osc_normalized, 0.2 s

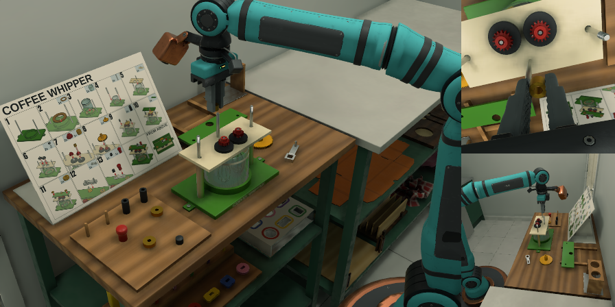R 544 351 235, 0 1 -100, -20 98 1, 17. Base. Camera -349 951 847, 66 -48 -58, -58 -81 0

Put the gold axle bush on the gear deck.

[0.011, -0.015, -0.009, 0.000, 0.000, 0.000, 0.84, 0.000, 0.000, 0.000]
